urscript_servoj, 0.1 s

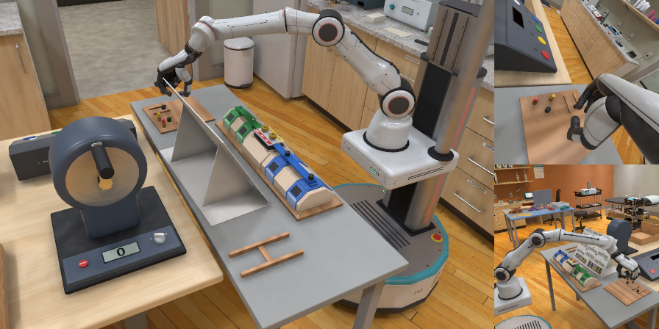R joints 32 43 58 -21 51 0, 750 -430 80, -1 2 -100, 75 -66 -2, 8, tips 24 46 155, 25 88 157, 9 62 105, -14 58 93, -31 56 84. Torso joints 321. Base. Camera 1108 1013 825, -34 -73 -59, -91 41 2
servoj([0.5592, 0.7499, 1.0098, -0.3655, 0.8862, 0.0040])
rq_move(239)
set_thumb([0.024, 0.046, 0.155])
set_index([0.025, 0.088, 0.157])
set_middle([0.009, 0.062, 0.105])
set_ring([-0.014, 0.058, 0.093])
set_little([-0.031, 0.056, 0.084])
set_torso([0.321])
set_base([0.000, 0.000, 0.0000])

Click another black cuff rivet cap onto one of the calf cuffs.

servoj([0.5862, 0.8601, 0.8421, -0.3595, 0.9366, -0.0473])
set_index([0.024, 0.087, 0.156])
set_middle([0.009, 0.062, 0.106])
set_ring([-0.014, 0.057, 0.093])
set_little([-0.030, 0.055, 0.084])
